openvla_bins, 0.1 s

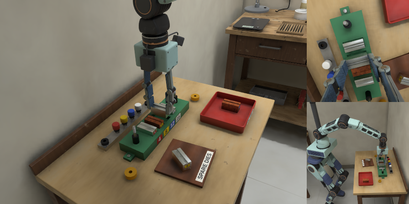R 18 5 689, 7 83 56, 84 26 -48, 51. Base. Camera 465, -7 -83 -56

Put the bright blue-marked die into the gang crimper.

128 130 129 128 128 128 77 128 128 128
